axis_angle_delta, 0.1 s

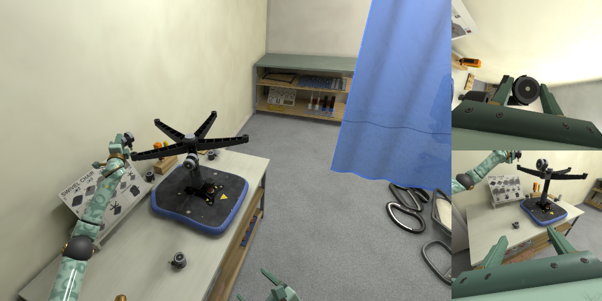R 492 -170 1058, 51 78 -37, 86 -43 27, 81. L 822 572 1168, 82 57 7, 0 -12 99, 53. Base. Camera 161 -268 1745, 74 36 -57, 40 -92 -5

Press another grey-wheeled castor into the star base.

right position: 0.0 0.0 0.0; rotation: 0.46 -0.58 0.67 0.1
left position: 0.3 -0.2 -0.1; rotation: 0.53 -0.63 -0.56 1.4; gripper: 4.3
base: 0.0 0.0 0.0
